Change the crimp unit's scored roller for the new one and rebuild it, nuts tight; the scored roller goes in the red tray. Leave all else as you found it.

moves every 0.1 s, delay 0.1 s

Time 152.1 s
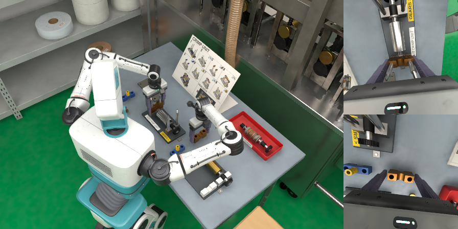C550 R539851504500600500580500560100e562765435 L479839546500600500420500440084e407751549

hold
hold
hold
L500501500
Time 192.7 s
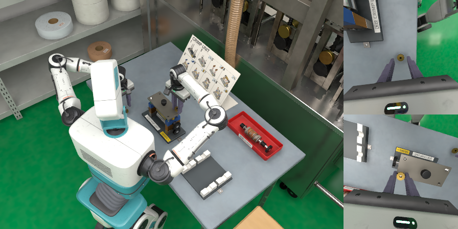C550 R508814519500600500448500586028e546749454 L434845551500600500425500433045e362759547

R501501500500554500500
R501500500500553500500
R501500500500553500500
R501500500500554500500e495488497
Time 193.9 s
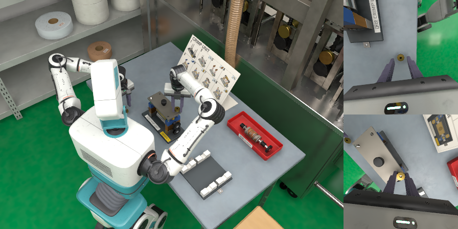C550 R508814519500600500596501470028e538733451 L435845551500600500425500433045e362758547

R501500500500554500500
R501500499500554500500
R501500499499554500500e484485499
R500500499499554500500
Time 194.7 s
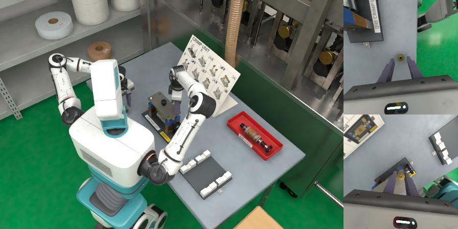C550 R508814519500600501467500406028e529725450 L434845551500600500425500433045e362759547

R501500500499550500500
R501500500500532500500
hold
hold
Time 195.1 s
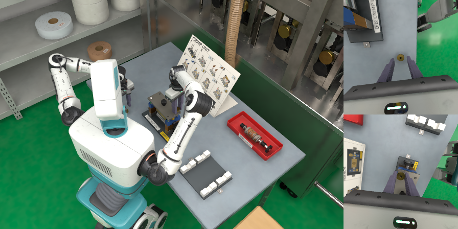C550 R508814519500600500426500432028e525722450 L434845551500600500425500433045e362759547

hold
R501500500500500500510
R501500500500500500509
hold
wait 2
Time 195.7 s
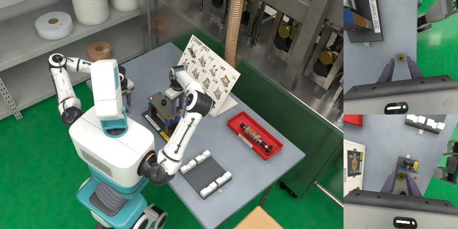C550 R509814519500600500426500433037e525722450 L435845551500600500425500433045e362759547

hold
R499500500500496500500
R499500500500476500500
R499500500500456500500
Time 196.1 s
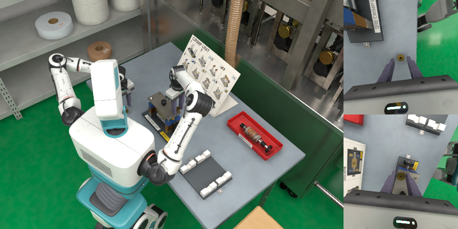C550 R508814519500600500437500422037e527723450 L435845551500600500425500433045e362759547

R500500500500446500500
R501500500500444499500
R500500500500444499500
R500500500500445500500
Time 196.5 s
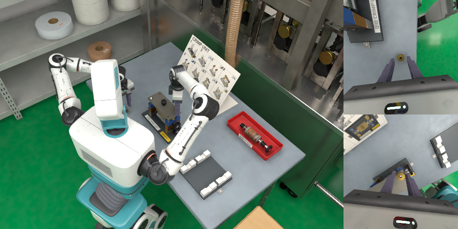C550 R508814519500600500514500401037e534729450 L435845551500600500425500433045e362759547

R500500500500445500500
R500500500500444500500
R500500500500444500500
R500500500500445500500
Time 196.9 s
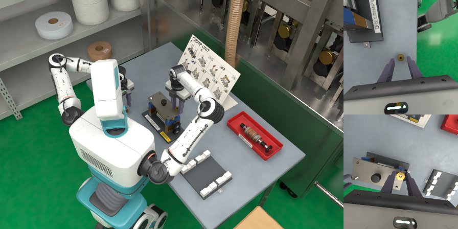C550 R508814519500600500583500444037e540736451 L435845551500600500425500433045e362759547

R500501500500445500500e507511502
R500501500500444500500
R500500500500444500500
R500500500500444500500
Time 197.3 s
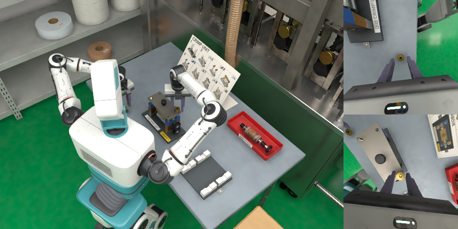C550 R508814519500600500597500524037e543741452 L435845551500600500425500433045e362759547

R500500500500444500500
R500500500500445500500e504509502
R500500500500445500500
R499500500500444500500
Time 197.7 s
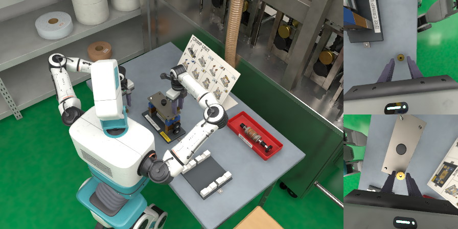C550 R508814519500600500548500588037e545746453 L435845551500600500425500433045e362759547

R500500500500444499500
R500500500500444500500e502507503
R500500500499444500500
R500500500500445500500
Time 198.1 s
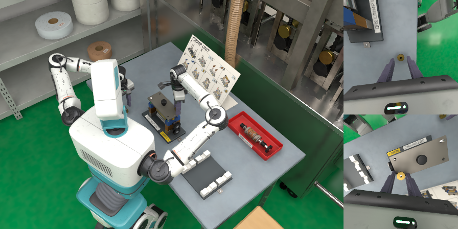C550 R508814519500600500467500594037e546750454 L435845551500600500425500433045e362758547

R500501500500445500500
R500500500500444500500
R500500500500444499500e501506501
R500500500500444499500
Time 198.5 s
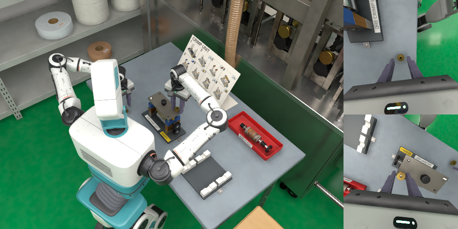C550 R508814519500600500408500539037e547754455 L435845551500600500425500433045e362758547

R500500500500444500500
R500500500500448500500
R500500500500468500500
R500500500500488500500
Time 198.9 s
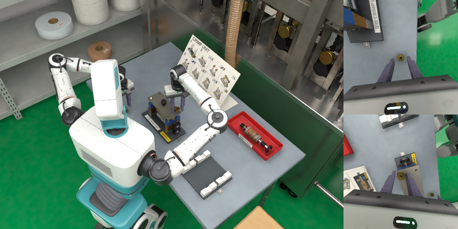C550 R508814519500600500404500471037e548757456 L435845551500600500425500433045e362759547

R500500500
R500500500500501500463
hold
hold
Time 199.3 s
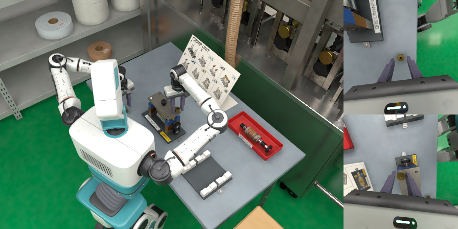C550 R508814519500600500405500469029e548757456 L435845551500600500425500433045e362759547

hold
R501500500500504500500
R500500500500523500500e499494499
R500500500500544500500
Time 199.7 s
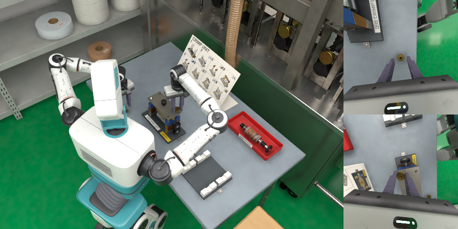C550 R508814519500600500401500483029e548756455 L435845551500600500425500433045e362758547

R501500500500554500500
R501500500500555500500
R501500500500555500500e497489498
R501500500500556500500
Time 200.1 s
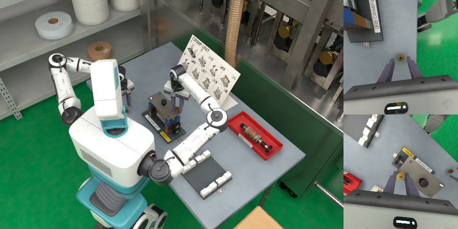C550 R508814519500600500420500560029e547753455 L434845551500600500425500433045e362759547

R501500500500556500500
R501500500500556500500
R501500500500556500500
R501500500500556500500e496489498
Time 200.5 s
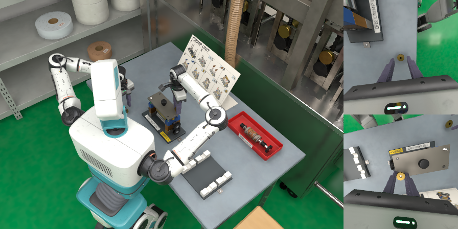C550 R508814519500600500491500600029e546749454 L435845551500600500425500433045e362759547

R501500500500556500500
R501500500500556500500
R501500500500556500500
R501499499500556500500e495487497
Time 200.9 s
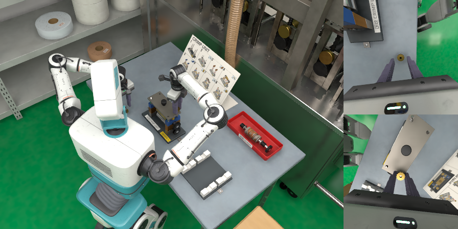C550 R508814519500600500568500573029e544745453 L435845551500600500425500433045e362759547

R501499499500556500500
R501499499500556500500
R501499499500556500500
R501499499500556500500e492486497
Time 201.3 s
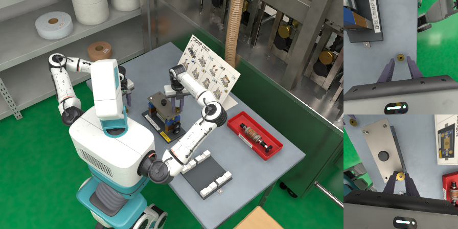C550 R508814519500600500600500498029e542740452 L435845551500600500425500433045e362758547

R501499499500556500500
R500499499500556500500
R500499499500556500500
R500499499500555500500e488485498
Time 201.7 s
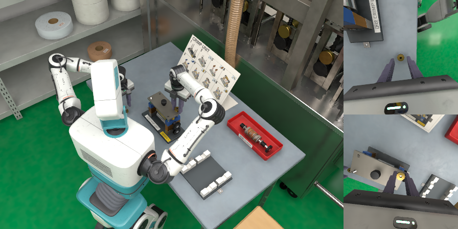C550 R508814519500600500566500425029e539735451 L435845551500600500425500433045e362759547

R500499499500555500500
R500499499500556500500
R500499500500556500500
R500499500500556500500
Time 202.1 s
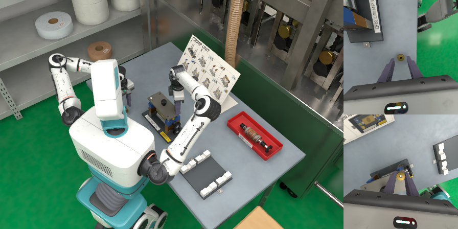C550 R508814519500600500489500401029e533729450 L435845551500600500425500433045e362759547

R500499500500556500500e483484498
R500499500500552500500
R500499500500532500500
R500499500500512500500
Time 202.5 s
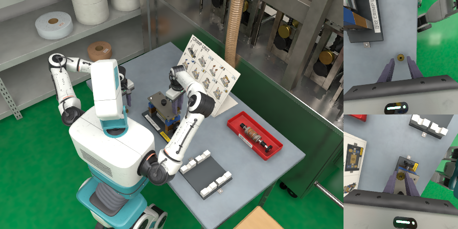C550 R508814519500600500428500431029e527723450 L435845551500600500425500433045e362758547

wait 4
R500498500
hold
hold
R500498500500500500510
R500498500500500500508
hold
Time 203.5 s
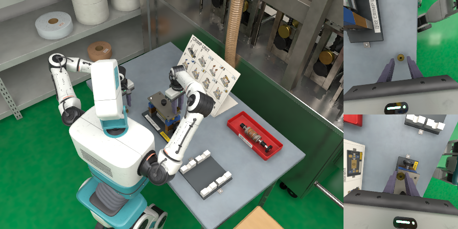C550 R508814519500600500426500432029e527723450 L435845551500600500425500433045e362758547

hold
hold
hold
R500501500500487500500
R500500500500465500500
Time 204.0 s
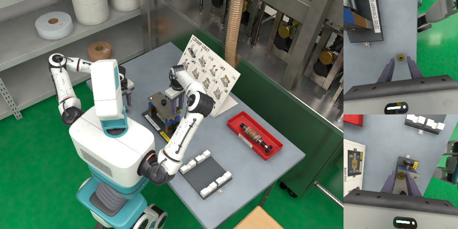C550 R508814519500600500428500431037e528724450 L435845551500600500425500433045e362758547

R500500499500450500500
R500500500500445500500
R500500500500444500500
R500500500500444500500
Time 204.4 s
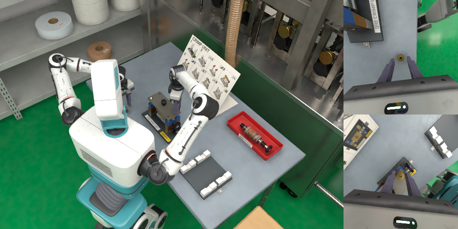C550 R508813519500600500493500400037e534730450 L435845551500600500425500433045e362758547

R501500500500445500500e510511501
R500501500500445500500
R500500500500444500500
R500500500500444500500
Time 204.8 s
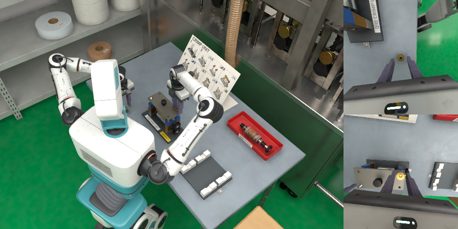C550 R508814519500600500569500428037e539735451 L435845551500600500425500433045e362759547

R500500500500444500500
R500500500500444500500
R500500500500445500500e506510501
R500500500500445500500
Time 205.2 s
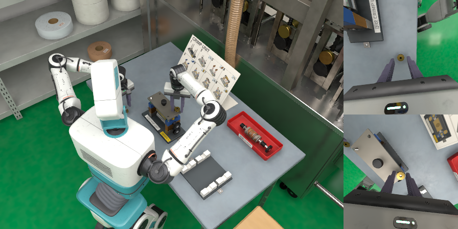C550 R508813519500600500600500503037e542741452 L435845551500600500425500433045e362759547

R500500500500444500500
R500501500500444500500
R500500500500444500500e504509502
R500500500500444500500
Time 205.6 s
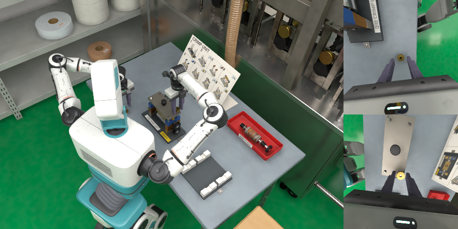C550 R508814519500600500565500576037e545746453 L435845551500600500425500433045e362759547

R500500500500445500500
R499501500500445500500
R500500500500444500500
R500500500499444500500e501507503
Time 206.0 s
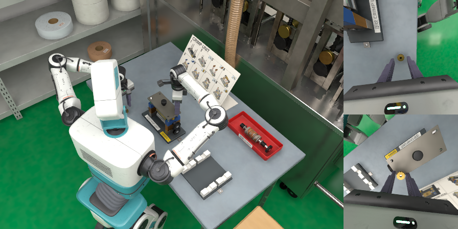C550 R508814519500600501487499599037e547751454 L435845551500600500425500433045e362759547

R500500500499444500500
R499500500500444500500
R500500500500445500500
R500500500500445500500e501505501
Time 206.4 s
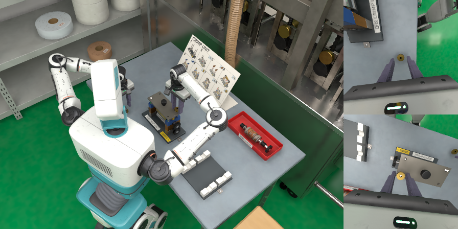C550 R508814519500600500418500557037e547754455 L435845551500600500425500433045e362759547

R500500500500444500500
R500500500500444499500
R501500500500457500500
R500500500500479500500
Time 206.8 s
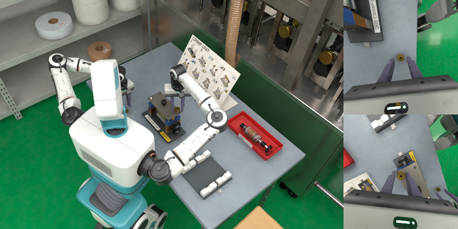C550 R508814519500600500402500479037e548757456 L435845551500600500425500433045e362759547

hold
hold
R500500500500500500463
hold
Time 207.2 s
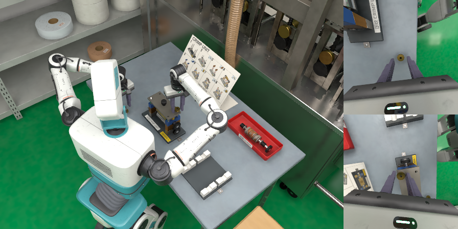C550 R508814519500600500405500469037e548757456 L435845551500600500425500433045e362759547

hold
hold
hold
hold
R500500500500513500500
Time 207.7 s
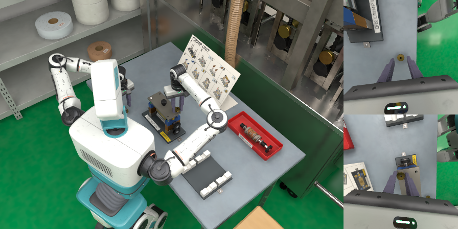C550 R508814519500600500405500469029e548757456 L435845551500600500425500433045e362759547

R500500500500535500500
R500500500500550500500e499491497
R500500500500555500500
R500500500500556500500
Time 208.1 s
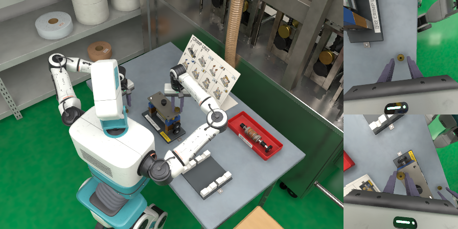C550 R508814519500600500403500523029e547754455 L435845551500600500425500433045e362759547

R501500500500556500500
R501500500500556500500
R501500500500556500500e497489498
R501500500500556500500
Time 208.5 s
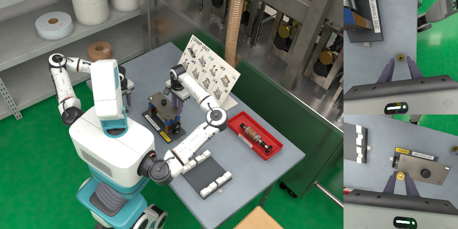C550 R508814519500600500452500588029e547751454 L434845551500600500425500433045e362758547

R501500500500556500500
R501500500500555500500
R501500500500555500500e496488497
R501500500500556500500
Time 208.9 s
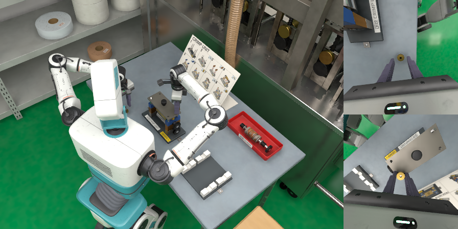C550 R508814519500600500532500595029e545747453 L435845551500600500425500433045e362758547

R501500500500556500500
R501500499500556500500
R501500499500556500500
R501500499500556500500e493487498
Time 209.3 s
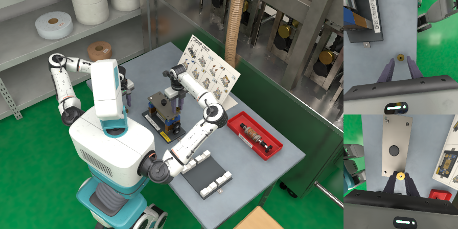C550 R508814519500600500592500539029e544742452 L435845551500600500425500433045e362758547

R500500499500556500500
R500499499500556500500
R500499499500556500500
R500499499500556500500e490485498
